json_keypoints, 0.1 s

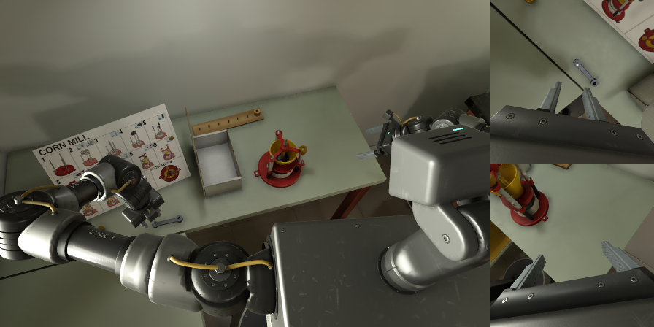R 586 -260 136, 31 54 -79, 87 -50 0, 108. L 349 489 129, 0 -1 -100, 69 -72 0, 41. Base. Camera -38 243 1128, 49 -6 -87, -7 -100 2
{"right": {"points": [549.0, -324.8, 230.2, 530.5, -228.5, 136.0, 641.4, -292.4, 135.8]}, "left": {"points": [349.4, 489.6, 248.5, 370.4, 466.9, 128.6, 327.9, 511.1, 128.5]}, "base": [0.0, 0.0, 0.000]}

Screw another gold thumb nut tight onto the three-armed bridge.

{"right": {"points": [549.1, -324.8, 230.1, 530.7, -228.5, 135.9, 641.6, -292.4, 135.8]}, "left": {"points": [355.4, 557.1, 228.7, 381.6, 541.5, 108.6, 329.3, 573.7, 108.7]}, "base": [0.2, 0.0, 0.000]}
